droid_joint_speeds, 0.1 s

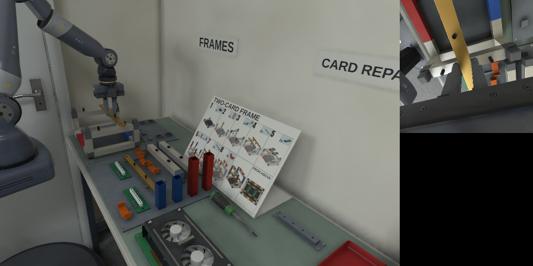R joints 1 23 103 0 55 -79, 429 -10 171, 0 -1 -100, 98 -20 0, 19. Torso joints 516. Base. Camera -62 -953 547, 68 61 -41, 68 -73 5

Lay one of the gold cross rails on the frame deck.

[-0.43, 0.40, -0.58, 0.03, 0.26, 0.50, 1.00, 0.000, 0.000, 0.000, 0.00]
